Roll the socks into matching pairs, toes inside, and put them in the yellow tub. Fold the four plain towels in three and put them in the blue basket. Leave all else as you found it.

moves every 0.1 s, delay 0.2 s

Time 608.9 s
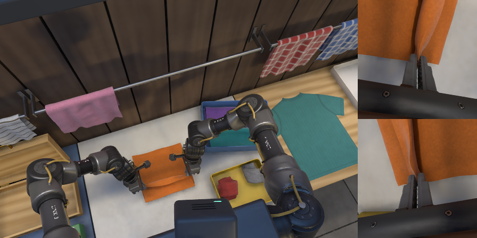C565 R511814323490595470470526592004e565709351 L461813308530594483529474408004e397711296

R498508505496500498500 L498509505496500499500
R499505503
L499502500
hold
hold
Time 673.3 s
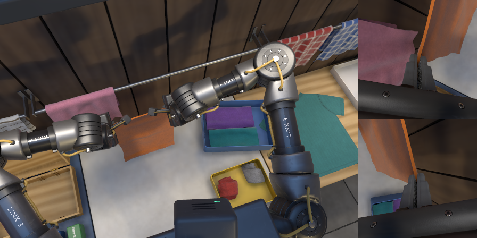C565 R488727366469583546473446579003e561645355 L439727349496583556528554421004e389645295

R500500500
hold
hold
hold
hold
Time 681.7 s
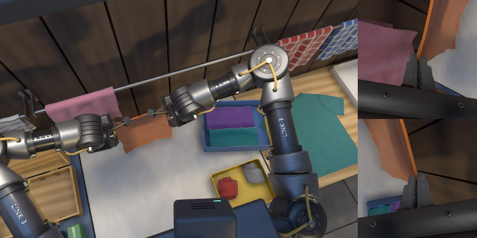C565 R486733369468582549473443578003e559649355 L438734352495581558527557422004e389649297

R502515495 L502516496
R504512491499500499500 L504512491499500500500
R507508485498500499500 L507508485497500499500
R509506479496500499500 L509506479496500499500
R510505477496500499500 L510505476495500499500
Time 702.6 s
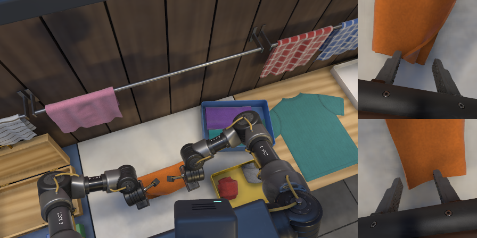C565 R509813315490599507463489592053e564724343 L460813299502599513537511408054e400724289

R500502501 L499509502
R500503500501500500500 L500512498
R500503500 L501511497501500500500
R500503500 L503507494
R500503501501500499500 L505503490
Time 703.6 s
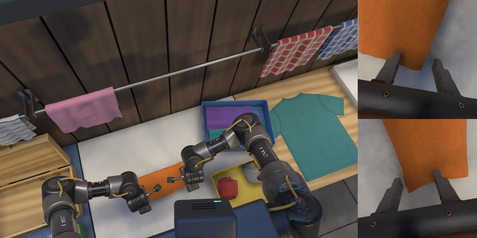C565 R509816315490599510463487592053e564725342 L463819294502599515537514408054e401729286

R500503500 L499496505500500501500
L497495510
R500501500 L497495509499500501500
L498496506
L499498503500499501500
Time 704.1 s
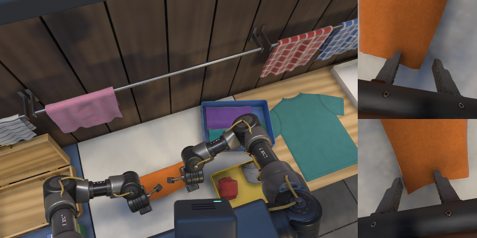C565 R509817316490599511463487592053e564726342 L462817295501599515536514408054e402729287

hold
hold
hold
R500501499500500500505 L500501501500500500504
R499502499500500499503 L500503503499500500503
R499502498 L500504504
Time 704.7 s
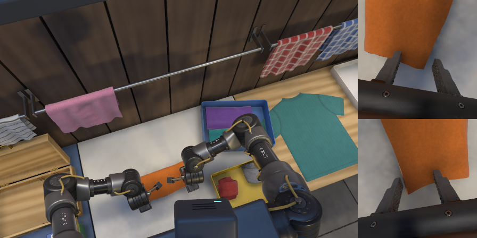C565 R509817316490599511463487592053e564726342 L462816296499599515537514408054e403728288

R499503498 L500505503
R500506499 L500507502
R500508500 L500508501
R500508500 L500508500e502501500
R500507500 L500507500
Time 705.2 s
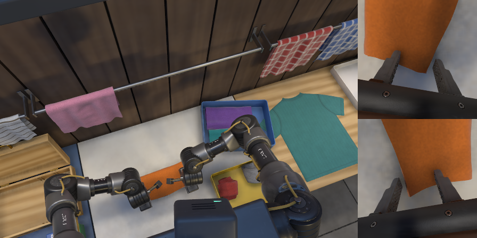C565 R509819315491599510463487592056e563728341 L462819298499599514537513408057e403729287

hold
R500501500500500500495 L500501500500500500495
R500500501 L499500501
R499500502501500500486 L499500502501500500490
R499500504502500501500 L499500504502500501500
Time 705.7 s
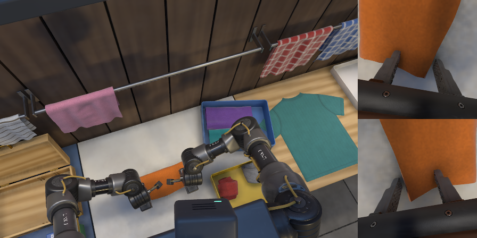C565 R509822315491599511463487592056e563728340 L462821298499599514537513408052e404729287

R498501504503500501490 L498500504503500501490
R498501505503500501500 L498500505503500502500
R498500504503500501492 L498500505503500502490
R498500505504500502500 L498500505504500501490
R498500506504500502493 L498500505504500501495
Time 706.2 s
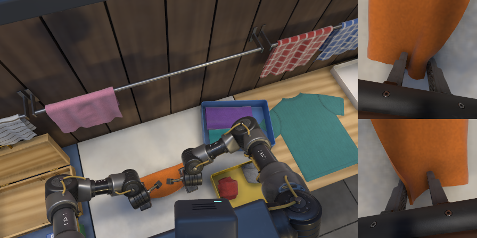C565 R508821317490598515463483591027e563729340 L461821300497598518537518409027e404729288

R498500505504500502500 L497500504504500502500
R498500505504500501492 L498500504503500502491
R499500504503500501500 L498500504503500501500
R499500503502500501493 L499499504502500501493
R499499503501500501494
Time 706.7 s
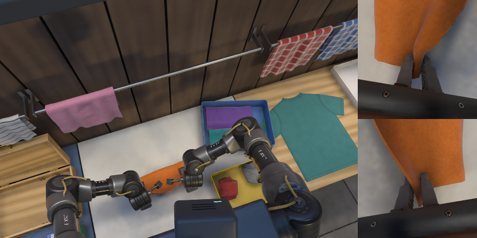C565 R507821319487597521464476590013e564729340 L460821302495597524536524410015e404729287

L499499501500500500495
R500499502 L499500501500500500495
L499500501500500500495
R500499501 L499500500500500500495
hold
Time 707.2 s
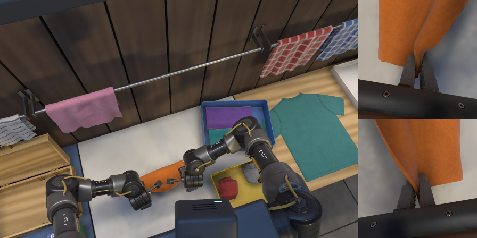C565 R507821320486596522464474590008e564729340 L460820303495596526536526410009e404729287

L500500500
hold
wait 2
R500496501 L499497500
R499491501 L499492500
R499486502 L499486501500501499500
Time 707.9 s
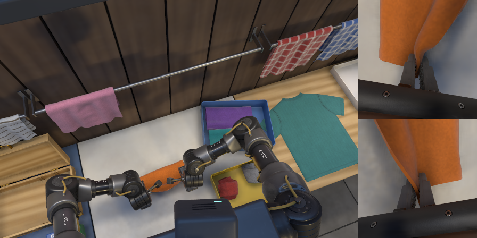C565 R507820320486596522464474590008e565728340 L460820303495596526536526410009e404729287

R499483502500500501500e498490507 L500483501
R499480502 L500480502500500499500
R499478502499500501500 L500478503501500499500
R498474505499499502500 L498474506501500498500e496479513
R497471508499499502500 L497471508500501498500e496469520
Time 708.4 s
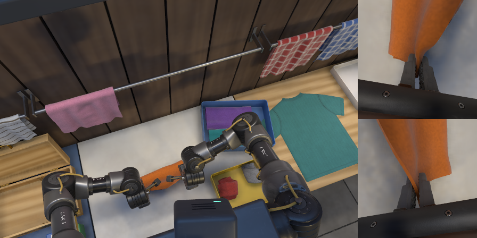C565 R506812321485596522464474590008e564725343 L460812304496596526536526410008e402726289

R495468513499500501500 L496467512499501498500e496461523
R494467515498500501500e494468516 L495467513499501498500e496458522
R494470514e493464516 L494471513e495464516
R495477511499499501500e495471512 L495477510500500499500e494475508
R497487505 L497487506e496488503
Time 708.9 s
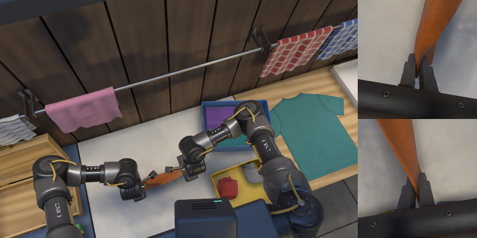C565 R504797326482596519464475590008e563714349 L458797309500596527536525410008e400711298

R499495502 L499495502
hold
hold
hold
hold
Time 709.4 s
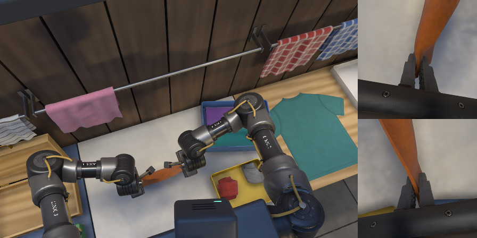C565 R503792329481596519464476590008e562706352 L457792311501596527536525410008e399704300

hold
hold
hold
hold
hold
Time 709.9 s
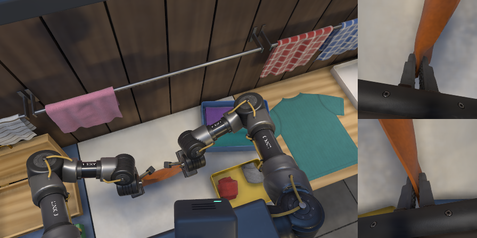C565 R503792329481596519464476590008e562706352 L457792311501596527536525410008e399704300

hold
hold
hold
hold
R499494507500499500500 L500493505500499499500
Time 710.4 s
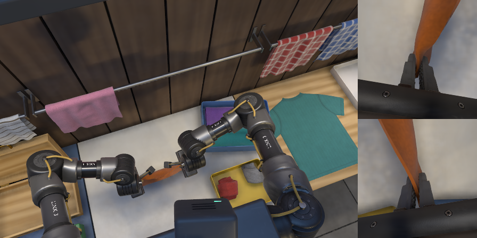C565 R503792329481596519464476590008e562706352 L457792311501596527536525410008e399704300

R498487515499498499500 L500486511499498499500e501480509
R497478525499497499500 L500478518499496499500e504468514
R496473531499495500500 L501474522499495499500e504465514
R496469537499494500500 L501469526499495498500
R495468537499494500500 L500468527499495498500
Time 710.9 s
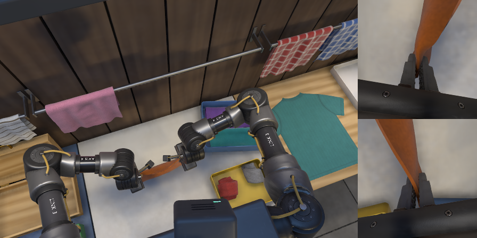C565 R502785337481597517460477589008e565699355 L457784317501597526541523412008e400694304

R495468537499494499500 L499468526500494498500
R494470534499495499500 L499470524500494498500e503467506
R495475529499496500500 L500475520500495499500e505467507
R497481522499496500500 L501481516500497499500e505475504
R499489512 L501490509e501486502
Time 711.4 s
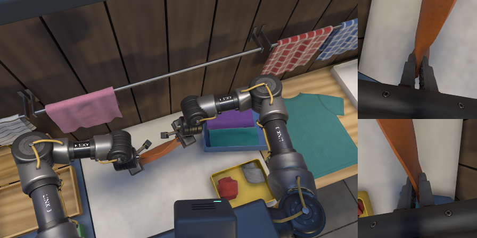C565 R500771353481597513452479585008e569688358 L456771329501597525548521415008e400682307

R500496504 L500496503e500495500
L499499500500499500500
hold
hold
B500500499
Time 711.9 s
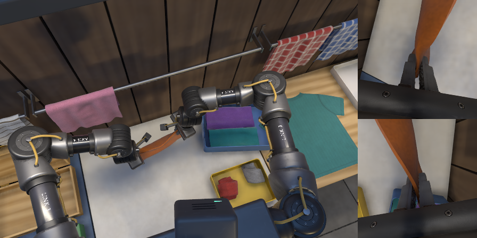C565 R499767358480597512450479584008e570684358 L457767332501597525550521416008e401675308

B500500491
B500500476
B500500461
R503500500 L503499501 B500500450
B500500440
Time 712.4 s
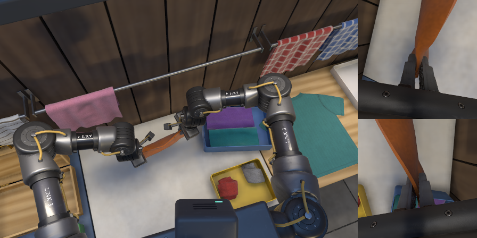C565 R507767358481597513455479587008e579684354 L463767335503597525545521413008e406675315

R503500500 L502500500500501500500 B500500433
L501500499 B500500429
B500500428
B500500430
R500499499500501500500 B500500438
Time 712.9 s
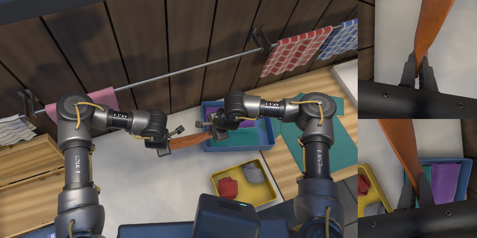C565 R538767356485597517476479595008e603684339 L490767344509597523524521405008e426675335

B500500445
B500500457
R498500501 B500500471
L497500500 B500500485
R497500501
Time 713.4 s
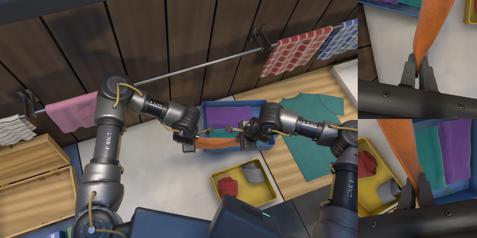C565 R564767348489597520497479598008e626684316 L515767346513597521504521402008e452675352

hold
hold
hold
hold
hold
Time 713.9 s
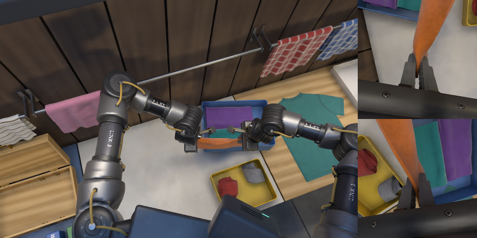C565 R565767348489597520498480598008e627684313 L516767346514597521502521402008e455675353

R505494506 L505495506
R510488514501500499500 L510489514
R517482523501500498500 L517481522501500500500
R522478528501500498500 L522477527
R527473533502501497500 L527473532502499500500
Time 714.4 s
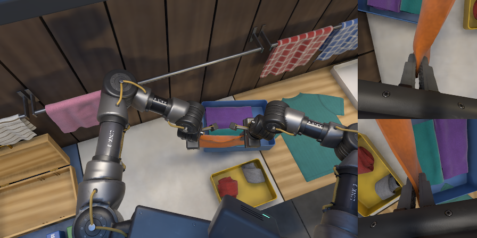C565 R568764352490597521498479598008e628682313 L518764350514597521502521402008e456674353

R529470536502501497500 L528470536
R530468538502500496500 L530468538502500500500
R529469538502500497500 L528469537502500500500e526478495
R527471535502500497500 L527471535503500500500
R526474532502500497500 L525473531
